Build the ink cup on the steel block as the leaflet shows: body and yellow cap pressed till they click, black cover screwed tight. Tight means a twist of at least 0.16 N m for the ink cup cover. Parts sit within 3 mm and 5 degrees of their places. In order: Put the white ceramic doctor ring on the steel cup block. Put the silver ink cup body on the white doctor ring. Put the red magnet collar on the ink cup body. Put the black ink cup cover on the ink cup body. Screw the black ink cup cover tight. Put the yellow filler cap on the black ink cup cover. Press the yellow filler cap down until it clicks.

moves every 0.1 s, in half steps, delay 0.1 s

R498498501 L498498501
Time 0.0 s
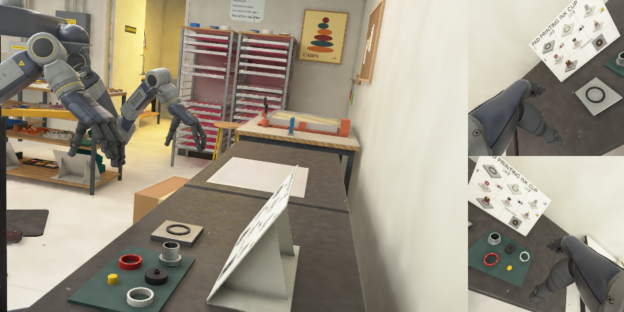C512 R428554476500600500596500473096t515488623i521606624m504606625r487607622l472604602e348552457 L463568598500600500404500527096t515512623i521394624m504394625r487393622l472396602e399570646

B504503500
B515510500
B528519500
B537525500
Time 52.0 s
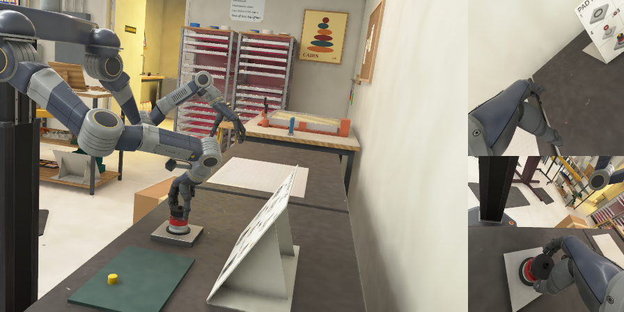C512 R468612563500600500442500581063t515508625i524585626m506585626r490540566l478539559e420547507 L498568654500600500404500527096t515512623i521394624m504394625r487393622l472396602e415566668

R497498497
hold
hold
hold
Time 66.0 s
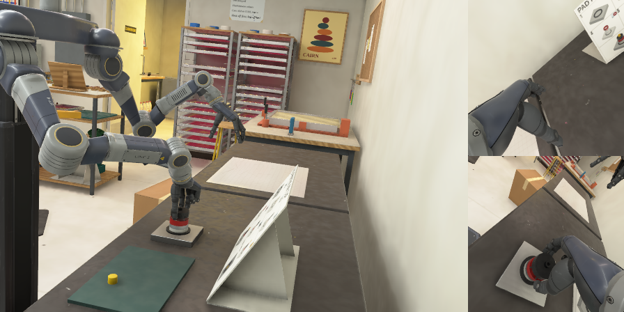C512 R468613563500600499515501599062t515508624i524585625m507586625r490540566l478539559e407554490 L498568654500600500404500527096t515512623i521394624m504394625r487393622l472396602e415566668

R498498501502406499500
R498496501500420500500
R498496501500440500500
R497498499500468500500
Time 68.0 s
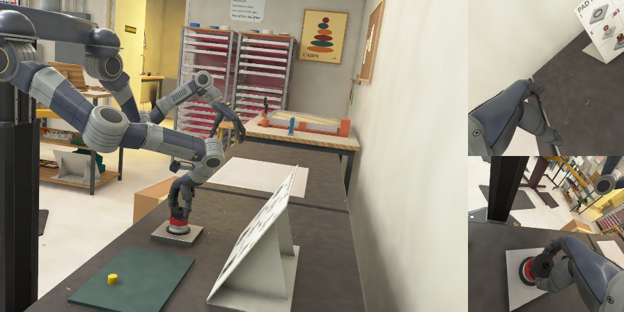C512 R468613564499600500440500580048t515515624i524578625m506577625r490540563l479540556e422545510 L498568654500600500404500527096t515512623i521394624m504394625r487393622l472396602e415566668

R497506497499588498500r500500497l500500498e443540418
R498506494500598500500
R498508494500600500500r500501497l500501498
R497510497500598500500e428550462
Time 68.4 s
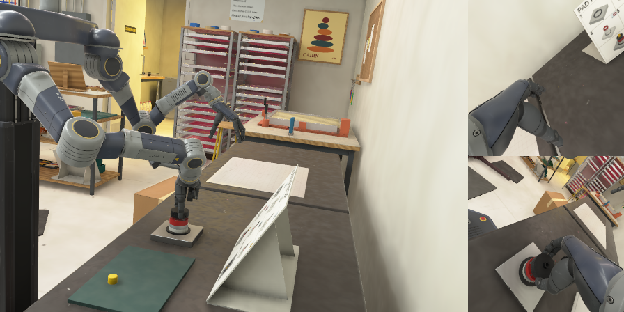C512 R468613564500600499496501600047t514515624i524577625m506577625r490540559l479540554e411553494 L497568654500600500404500527096t515512623i521394624m504394625r487393622l472396602e415566668

R497508497500594500500e434548481
R497508497500588500500r500501498l500501498e447544498
R495508498499586498500
R496508500498588501500
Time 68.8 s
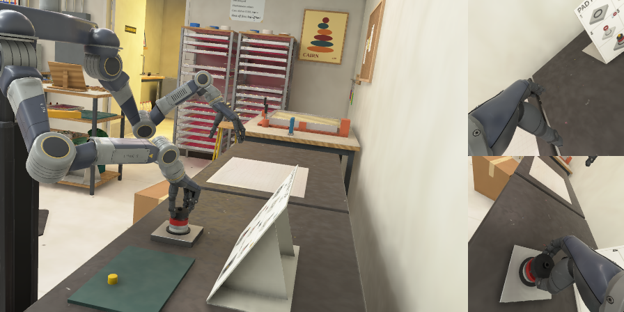C512 R468613564500600500561500579047t514515624i524577625m506577625r490541557l478541552e397562489 L498568654500600500404500527096t515512623i521394624m504394625r487393622l472396602e415566668

R497508499498594501500r499502499
R497508499498598501500
R497508499498602501500e503528570
R497508499498604501500e527510571
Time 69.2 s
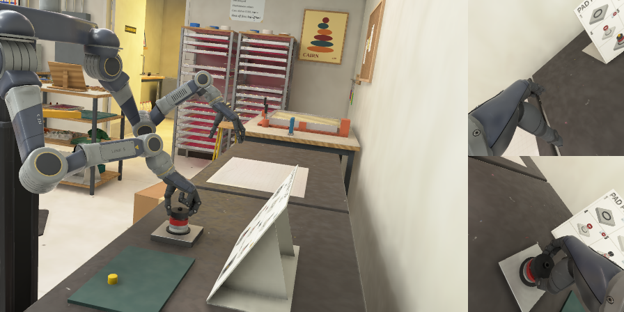C512 R468613564500600501598500521047t514515624i524577625m506577625r490543556l478542551e391572499 L497568654500600500404500527096t515512623i521394624m504394625r487393622l472396602e415566668

R497508499498604501500e544496575
R497508499498604501500e552486580
R497506499498604501500e554476586
R497506499496604502500
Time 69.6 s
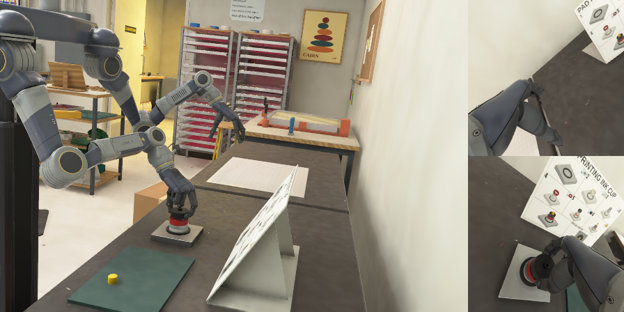C512 R468613563500600501585501447047t513514624i524577625m506577625r490543556l478542551e398572514 L497568654500600500404500527096t515512623i521394624m504394625r487393622l472396602e415566668

R497504499496604502500
R497502499498604501500t506530493
R496502500500596500500
R496500500501578502500
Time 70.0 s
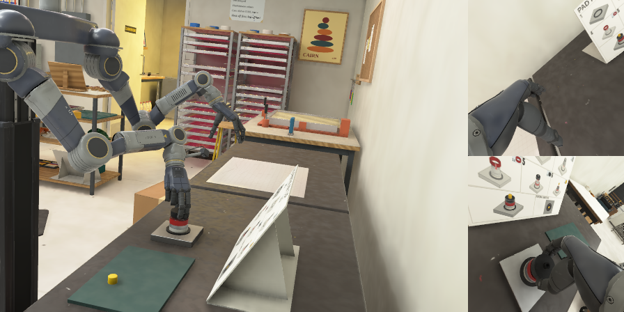C512 R468613563501600500523500403047t512514624i523576625m506577625r490543556l478542551e408565533 L498568654500600500404500527096t515512623i521394624m504394625r487393622l472396602e415566668

R496500502499554503500
R496500502499526503500
R496500500500508500500
hold
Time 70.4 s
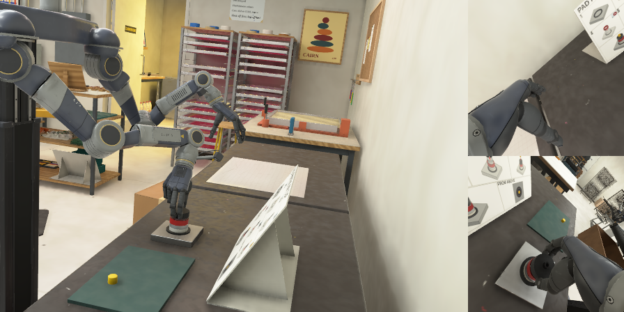C512 R468613563500600500481500402047t514515624i524577625m506577625r490543556l478542551e413558543 L498568654500600500404500527096t515512623i521394624m504394625r487393622l472396602e415566668

hold
R498500501501498502500t503517498i499491499m500492499
R498500501501496502500t500502500i500499500m500499500
R497500499500492500500t500499500i500501500m500501500
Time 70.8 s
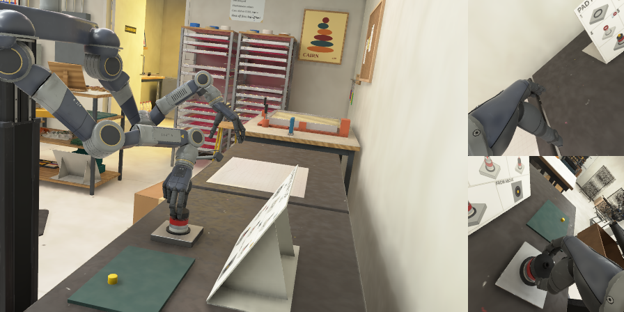C512 R468613563500600500481500402048t514515624i524577625m506577625r490543556l478542551e412558542 L498568654500600500404500527096t515512623i521394624m504394625r487393622l472396602e415566668

R497502499500484500500t500497500i500502500m500502500
R497500499500462500500t500496500i500503500m500503500e492518471
R497500499500438500500t500493500i500506500m500506500r500499502l500499501
R497500499500418500500t500495500i500507500m501507500r500498504l500499504
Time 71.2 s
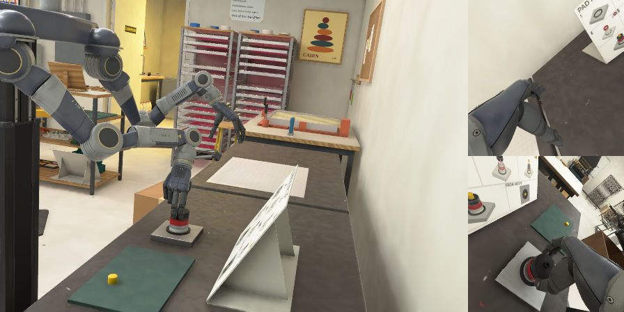C512 R468613563500600500496500400054t514512624i524581625m506580625r490543556l478542551e411561539 L498568654500600500404500527096t515512623i521394624m504394625r487393622l472396602e415566668

R497500499500404500500t501498500i500504500m501504500r500499503l501497504
R496500500500400500500i500501500m500501500r500499506l501499505e460538417
R496500500500400500500i500499500
R497500499500400500500t500501500r500500504l500500503
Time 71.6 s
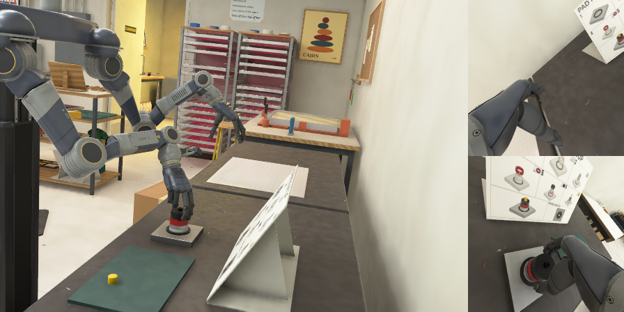C512 R468613563500600500560500420064t515507624i524586625m507586625r490541560l478539555e404569523 L498568654500600500404500527096t515512623i521394624m504394625r487393622l472396602e415566668

R497498499500400500500r500500502e449518422
R497498499500398500500r500500502l500500502
R497498499502398499500e462500429
R497498499502400499500l501500501
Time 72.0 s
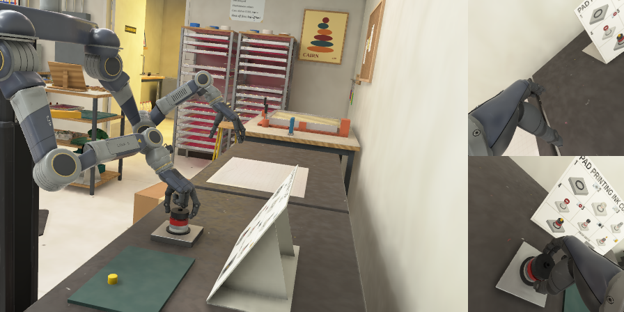C512 R468613564500600499599500485063t515508624i524586625m506586625r490541564l478539558e393574507 L498568654500600500404500527096t515512623i521394624m504394625r487393622l472396602e415566668

R498498496500400500500r500499501
R500500496500404500500e526452437
R500500496501408502500
R500500496501410502500
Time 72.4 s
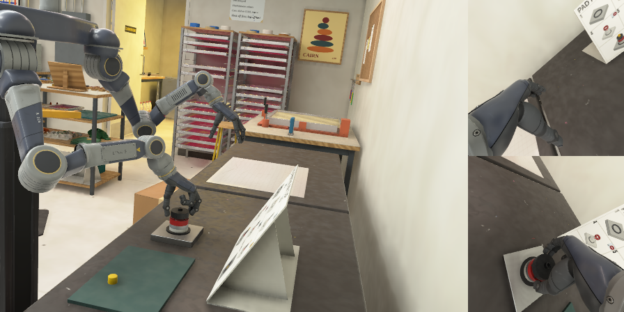C512 R468613564501600499583500556063t515508624i524586625m506586625r490540566l479539559e392568493 L498568654500600500404500527096t515512623i521394624m504394625r487393622l472396602e415566668

R500498496503412501500
R501496497503410501500
R502496499501406502500
R500496500501404502500
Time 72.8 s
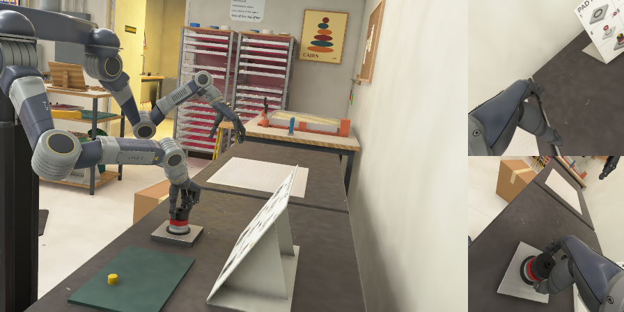C512 R468614563501600499529501596063t515508624i524586625m506586625r490540566l479539559e403558489 L498568654500600500404500527096t515512623i521394624m504394625r487393622l472396602e415566668

R498496501503402501500
R498494501503408501500
R498494501500422500500
R498496501500446500500
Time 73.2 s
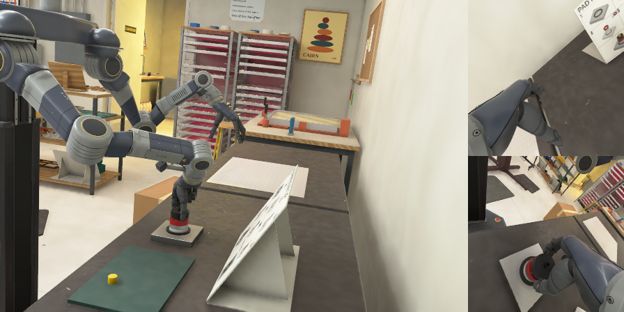C512 R468613563500600500459500591063t515508624i524586625m506586625r490540566l479539559e417550503 L498568654500600500404500527096t515512623i521394624m504394625r487393622l472396602e415566668

R497498499500474500500
hold
hold
hold
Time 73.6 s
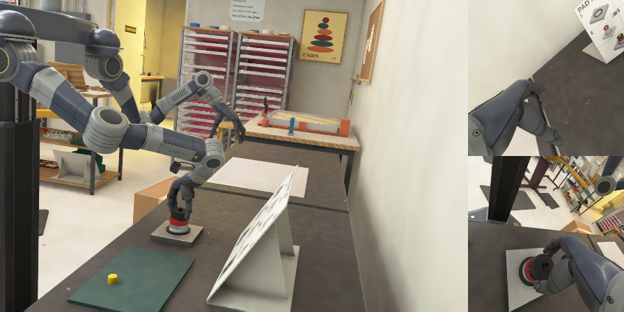C512 R468613564500600500437500578063t515508624i524586625m506586625r490540566l479539559e422546511 L498568654500600500404500527096t515512623i521394624m504394625r487393622l472396602e415566668

Rt500505500i500495500m500495500
hold
Rt500505500i500495500m500495500
Rt500504500i500495500m500495500
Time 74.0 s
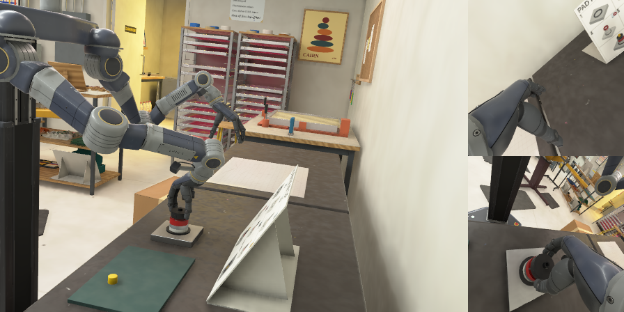C512 R468613563500600500438500578056t515511624i524582625m506582625r490540566l479539559e422546511 L498568654500600500404500527096t515512623i521394624m504394625r487393622l472396602e415566668

Rt500499500i500495500m500495500
Ri500495500m500495500
Rt501514498i499494499m500494498r500500499
Rt502533493i499487498m500487496r500500497l500500498
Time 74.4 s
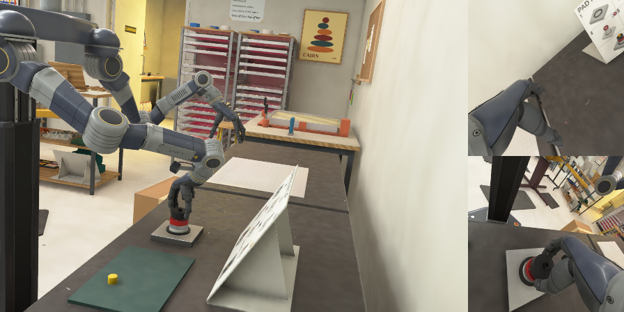C512 R468613564500600500438500578052t515511624i524577626m506577626r490540566l479539559e422546511 L498568654500600500404500527096t515512623i521394624m504394625r487393622l472396602e415566668

Rt504547484i498479495m500480493l501500497
R497498499t504545485r500500497
R497500499500514500500t504545484i498476494m499477492r500500497l501501497e496500484
R496502500500542500500
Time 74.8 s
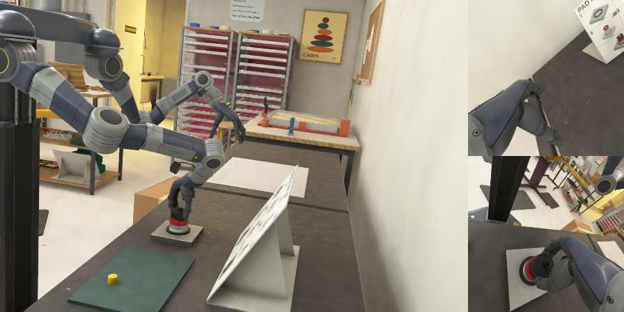C512 R468613563500600500439500579047t515515624i524577625m506577625r490540563l479539557e422546511 L498568654500600500404500527096t515512623i521394624m504394625r487393622l472396602e415566668

R497504499499570498500i497476494r500500497l500500498
R497506499499590498500r500501497l500500498
R497508497500600500500e429544427
R497508497500600500500r500501497l500501498
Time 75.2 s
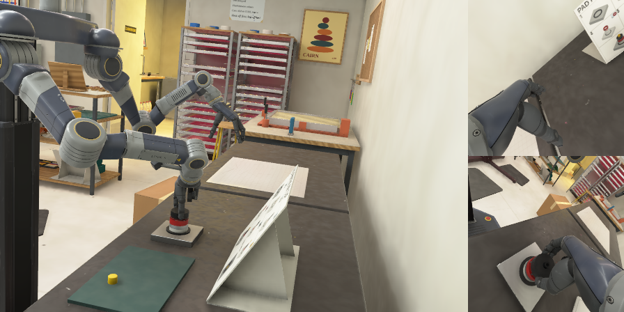C512 R468613563500600499490501599047t515516624i524577625m505577625r490540559l479540554e413552498 L497568654500600500404500527096t515512623i521394624m504394625r487393622l472396602e415566668

R497508499500594500500
R497508499500590500500
R497508499500588500500r500501499l500501499
R497510499500588500500
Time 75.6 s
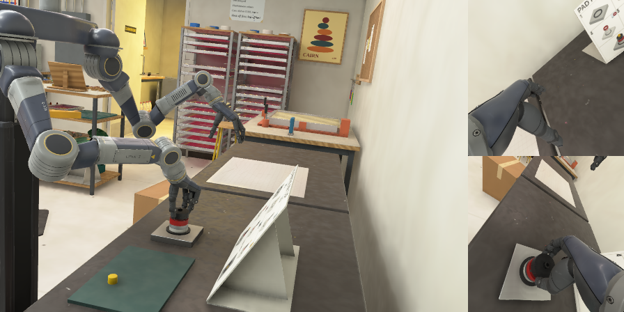C512 R468613563499600500556501583047t515516624i524577625m505577625r490541557l478541552e400559488 L497568654500600500404500527096t515512623i521394624m504394625r487393622l472396602e415566668

R497510499499588498500
R497510499499592498500t505545484r500502499
R497512499498600501500
R497514499498604501500e505528576
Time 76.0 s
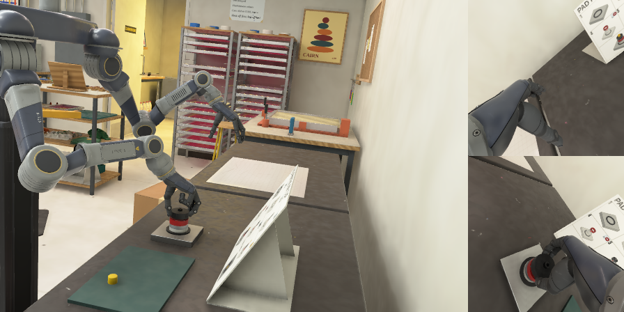C512 R468613564500600501596500529047t514515624i524577625m505577625r490543556l478542551e392570494 L497568654500600500404500527096t515512623i521394624m504394625r487393622l472396602e415566668

R497516499498604501500e528510573
R497516499498604501500e542498576
R497518497498606501500e548488582
R497518497498606501500e551480587
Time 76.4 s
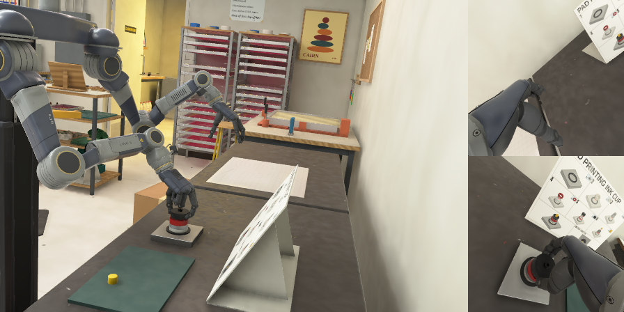C512 R468614564500600501589500454047t513515624i524576625m505577625r490543556l478542551e396573510 L497568654500600500404500527096t515512623i521394624m504394625r487393622l472396602e415566668

R497518497499606503500e548474591
R494518496499604503500e543466590
R492518497499604503500
R490516497499596503500
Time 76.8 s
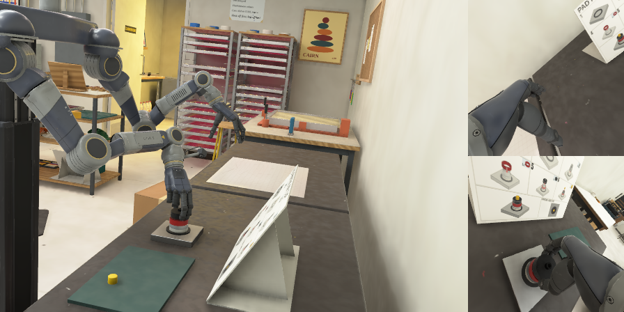C512 R469614564501600500531500405046t507515623i525575625m506578625r490543556l478542551e407567528 L498568654500600500404500527096t515512623i521394624m504394625r487393622l472396602e415566668

R488516498502580504500t512545485
R489516500502554504500
R491516499501526502500
R489516500
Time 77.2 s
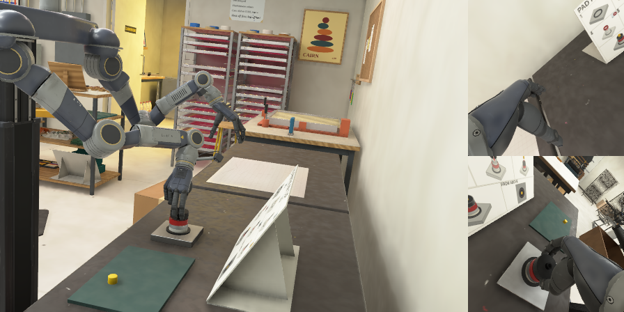C512 R469614563501600499483499402046t505516623i525575625m506579625r490543556l478542551e413558542 L498568654500600500404500527096t515512623i521394624m504394625r487393622l472396602e415566668

hold
hold
R489510500t507524496i498489498m500487497
R489506500t499500500i500499500m500499500
R492504501t499499500i500501500m500501500
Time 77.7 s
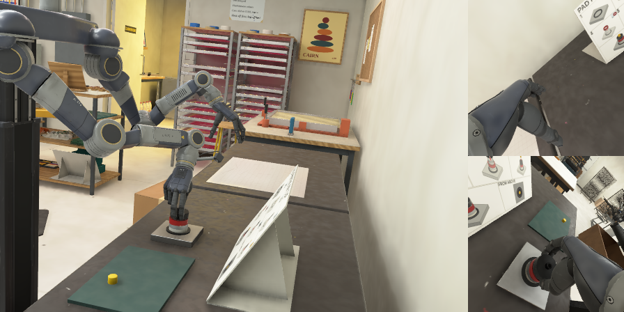C512 R469614563501600499482499402046t505516623i525575625m507579625r490543556l478542551e413558542 L498568654500600500404500527096t515512623i521394624m504394625r487393622l472396602e415566668

R492500501t499498499i500502500m499502500
R492490501501498502500t500497499i500503500m499503500
R494478500501494502500t503491500i499507500m500507500r500499502l500499501
R495474498t506492501i498511500m500510500r500496503l500500503e508496488
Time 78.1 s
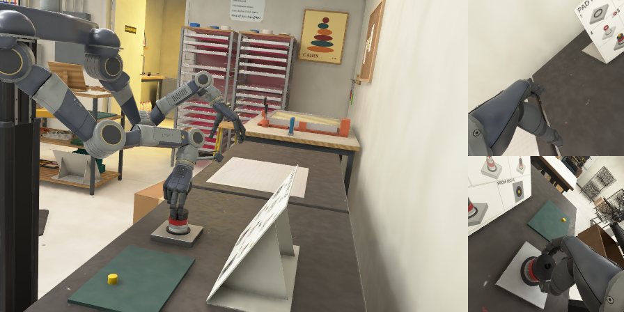C512 R468613564500600500482500402052t504513623i526578625m506582625r490543556l478542551e413558542 L498568654500600500404500527096t515512623i521394624m504394625r487393622l472396602e415566668

R497478497500496500500t508495501i498511500m500506500r500499505l501498505e511492485
R502478504501496497500t507500501i499504500m500501500r500499503l500499503e525474477
R502478506504496498500i500498500m500497500r499501505l501498504e541450464
R495482493501498502500r500499505e544444458
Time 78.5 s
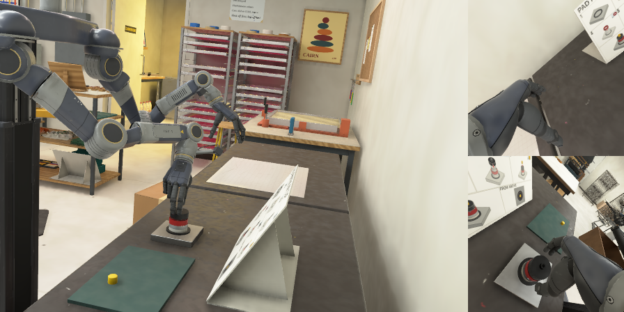C512 R468608564501600500486500401069t512506624i524590625m506590625r490541560l478540555e416556538 L498568654500600500404500527096t515512623i521394624m504394625r487393622l472396602e415566668

R493484488499498503500t501501500l501499503e529460471
R493482488498496501500r500500502e515478479
R486480465500494500500t501500500r500500501l500500501e515478446
R474484431500490500500e511474405
